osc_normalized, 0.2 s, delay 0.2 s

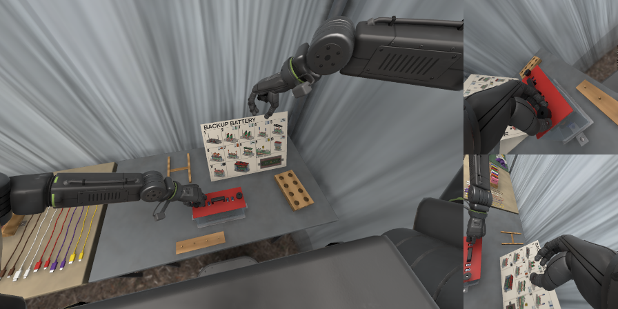R 464 -163 470, 0 1 -100, 71 71 1, 21, tips 13 23 104, 20 56 105, 5 57 105, -8 34 55, -18 33 50. L 369 76 151, 2 1 -100, -2 100 1, 18, tips 13 -23 104, 20 -54 105, 5 -54 105, -9 -36 47, -18 -35 42. Base. Camera 127 -14 753, 59 -12 -80, -19 -98 0

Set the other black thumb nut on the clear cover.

[0.000, 0.000, 0.000, 0.000, 0.000, 0.000, 0.48, 0.000, 0.000, 0.000, 0.000, 0.000, 0.000, 0.000, 0.000, 0.000, 0.000, 0.000, 0.000, 0.000, 0.000, 0.000, 0.000, 0.000, 0.000, 0.000, 0.000, 0.000, 0.92, -0.006, 0.001, 0.005, 0.000, 0.000, 0.000, 0.000, 0.000, 0.000, 0.000, 0.000, 0.000, 0.000, 0.000, 0.000, 0.000, 0.000, 0.000]
